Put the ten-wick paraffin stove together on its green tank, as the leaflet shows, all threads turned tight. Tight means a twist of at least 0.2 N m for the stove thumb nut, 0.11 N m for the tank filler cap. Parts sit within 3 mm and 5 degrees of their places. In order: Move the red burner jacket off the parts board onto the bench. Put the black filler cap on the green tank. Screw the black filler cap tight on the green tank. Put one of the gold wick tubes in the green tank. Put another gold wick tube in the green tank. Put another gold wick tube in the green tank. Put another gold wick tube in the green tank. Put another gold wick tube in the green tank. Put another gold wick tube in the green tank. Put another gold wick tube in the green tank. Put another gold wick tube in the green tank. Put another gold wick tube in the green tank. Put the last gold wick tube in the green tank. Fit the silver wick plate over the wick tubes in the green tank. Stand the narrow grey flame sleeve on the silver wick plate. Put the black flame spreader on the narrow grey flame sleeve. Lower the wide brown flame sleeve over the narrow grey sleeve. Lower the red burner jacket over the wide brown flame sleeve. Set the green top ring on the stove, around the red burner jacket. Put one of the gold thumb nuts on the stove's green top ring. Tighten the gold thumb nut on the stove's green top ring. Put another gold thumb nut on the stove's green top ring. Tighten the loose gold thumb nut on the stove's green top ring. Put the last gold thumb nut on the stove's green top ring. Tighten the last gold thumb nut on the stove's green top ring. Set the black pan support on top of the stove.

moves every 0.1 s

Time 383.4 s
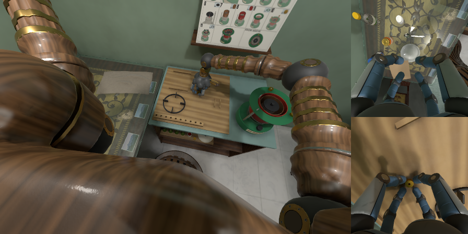C565 R548690393500600500402500481032t500474679i526500678m500526679r474500678e611577321 L328586292499600500569500572050t500535679i535500678m500466679r465500679e404522361

R500509498
hold
hold
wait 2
Rt500505500i496500500m500495500r504500500
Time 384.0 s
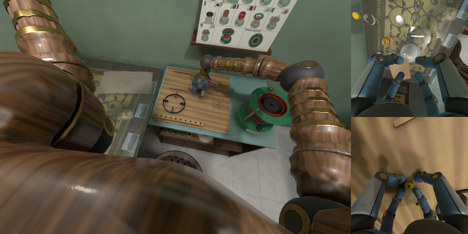C565 R548693393500600500402500481039t500471679i530500678m500529679r470500679e610578321 L328586292499600500569500572050t500535679i535500678m500466679r465500679e404522361

hold
Rt500505500i496500500m500495500r504500500
Rt500505500i496500500m500495500r505500500
Rt500505500i496500500m500495500r505500500
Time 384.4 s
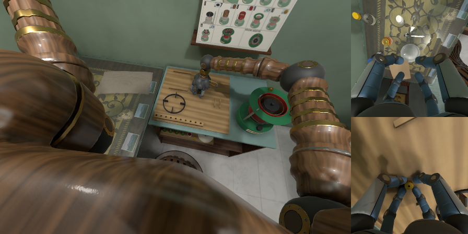C565 R548693393500600500402500481028t500477679i526500679m500524679r474500679e611578321 L328586292499600500569500572050t500535679i535500678m500466679r465500679e404522361

Rt500505500i496500500m500495500r505500500
Rt500503500i496500500m500495500r505500500
R500500499t500500499i496500500m500500499r501500500
Ri495500500m500500499
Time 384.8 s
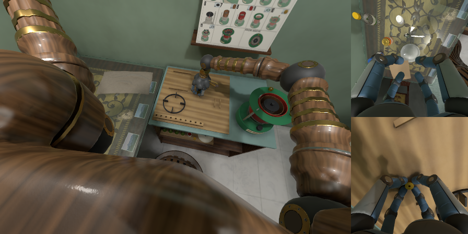C565 R548692393500600500402500481022t500479680i521500679m500521680r478500680e611578321 L328586292499600500569500572050t500535679i535500678m500466679r465500679e404522361

Rt500500499i498500500
Rt500508497i493500496m500489496r510500496
Rt500513494i486500491m500481491r518500491
hold
